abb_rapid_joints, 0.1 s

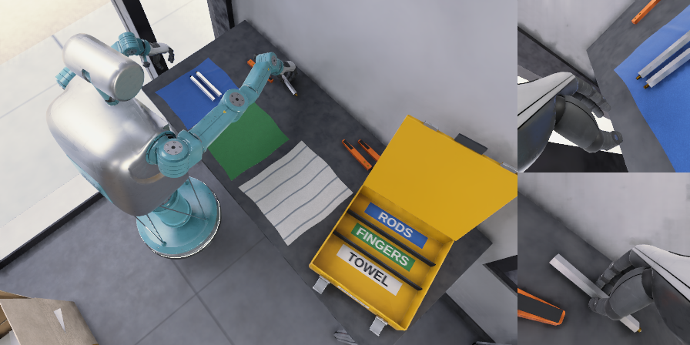R joints 81 0 -70 20 37 -53 51, 733 -174 16, -1 0 -100, 94 -35 -1, 14, tips 15 31 124, 21 60 125, 4 61 125. L joints 17 41 -9 136 31 -93 29, 434 268 84, 0 1 -100, -100 9 0, 36, tips 15 -21 124, 21 -72 125, 4 -72 125. Torso joints 264. Base. Camera -86 -770 1339, 27 28 -92, 64 -77 -4
T_ROB_R: MoveAbsJ [80.9,0.2,-70.2,19.7,37.3,-52.9,51.3], vmax, fine, tool0;
T_ROB_R: g_MoveTo 14.3;
T_ROB_R: Set_thumb [14.9,31.4,124.0];
T_ROB_R: Set_index [20.7,60.4,125.3];
T_ROB_R: Set_middle [4.3,61.0,124.8];
T_ROB_L: MoveAbsJ [17.0,40.7,-9.0,136.0,31.4,-92.9,29.1], vmax, fine, tool0;
T_ROB_L: g_MoveTo 36.1;
T_ROB_L: Set_thumb [15.5,-21.1,124.5];
T_ROB_L: Set_index [21.0,-72.1,125.4];
T_ROB_L: Set_middle [3.9,-72.3,125.4];
Set_torso [264.3];
Set_base [0.0,0.0,0.0];

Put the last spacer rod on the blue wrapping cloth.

T_ROB_R: MoveAbsJ [80.8,1.7,-70.3,23.3,37.0,-55.1,52.5], vmax, fine, tool0;
T_ROB_R: g_MoveTo 0.0;
T_ROB_R: Set_thumb [16.3,45.4,119.8];
T_ROB_R: Set_index [20.2,51.4,122.4];
T_ROB_R: Set_middle [4.5,56.2,122.9];
T_ROB_L: MoveAbsJ [17.0,40.7,-8.9,136.0,31.5,-93.0,29.1], vmax, fine, tool0;
T_ROB_L: g_MoveTo 36.3;
T_ROB_L: Set_thumb [15.7,-20.4,124.5];
T_ROB_L: Set_index [21.0,-71.8,125.3];
T_ROB_L: Set_middle [3.9,-72.4,125.4];
Set_base [-0.2,0.0,0.0];
